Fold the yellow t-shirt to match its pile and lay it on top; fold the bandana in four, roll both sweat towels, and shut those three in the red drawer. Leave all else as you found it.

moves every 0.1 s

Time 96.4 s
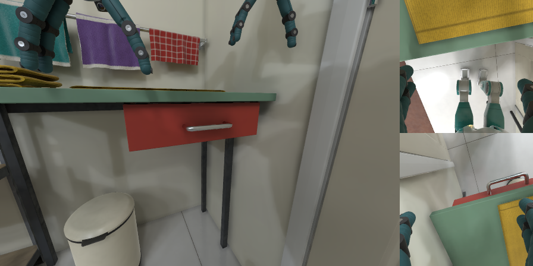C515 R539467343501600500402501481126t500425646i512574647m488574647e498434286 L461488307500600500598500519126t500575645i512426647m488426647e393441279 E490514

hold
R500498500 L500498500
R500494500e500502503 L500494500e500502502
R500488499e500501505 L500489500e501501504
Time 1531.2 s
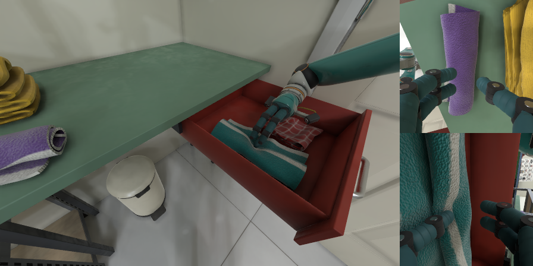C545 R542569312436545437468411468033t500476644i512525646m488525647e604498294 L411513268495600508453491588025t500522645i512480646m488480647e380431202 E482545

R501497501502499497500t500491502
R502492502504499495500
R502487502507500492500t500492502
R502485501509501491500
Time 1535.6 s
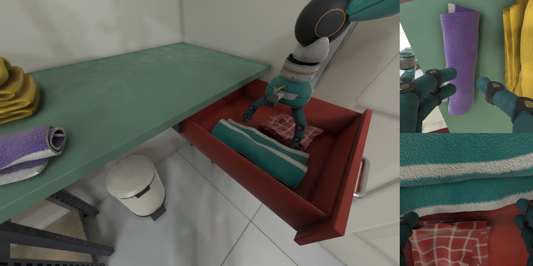C546 R552567322500600500432500573123t500429645i512570646m488570647e611469298 L411512268495600508453491588025t500522645i512480646m488480647e380431202 E482545

hold
R500505502
R500509503
R500511503
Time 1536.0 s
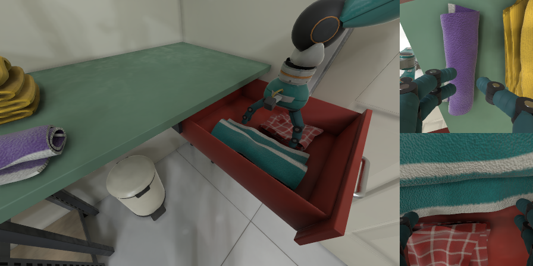C546 R552570323500600500432500573123t500429645i512570646m488570647e610471298 L411512268495600508453491588025t500522645i512480646m488480647e380431202 E482545

R501510504
R501511502
R500510500
R500506500
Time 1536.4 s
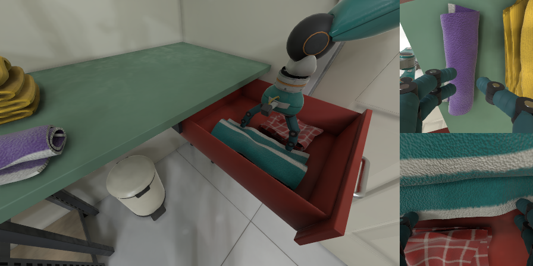C546 R552574324500600500432500573124t500429645i512570646m488570647e609474298 L411512268495600508453491588025t500522645i512480646m488480647e380431202 E482545

hold
hold
R497501497
R494501495500501500500i500500501
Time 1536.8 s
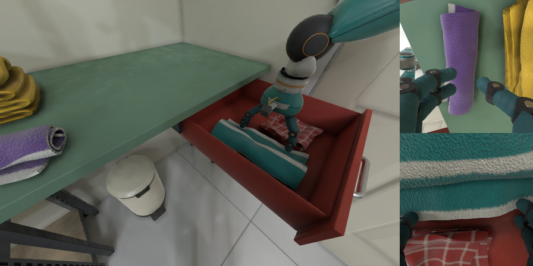C546 R552574323500600500432500573124t500429645i512570646m488570647e608474298 L411512268495600508453491588025t500522645i512480646m488480647e380431202 E482545

R493501493t500499501
R493501493500501500500
R493501493
R493501493500501500500t500501500
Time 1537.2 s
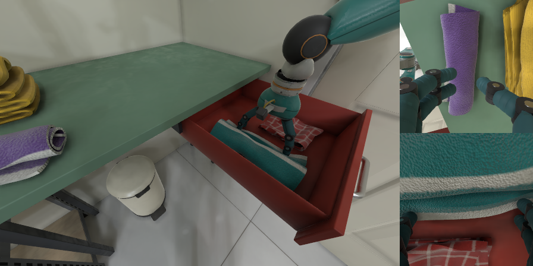C545 R549574320500600500433500574126t500427646i512571647m488570647e607475299 L411512268495600508453491588025t500522645i512480646m488480647e380431202 E482545

R493501493t500503501i500498501m500499500
R494501493500501500500t500507502i500495501m500496501
R494501493500501500500t500508502i500494501m500495501
R493501493500501500500
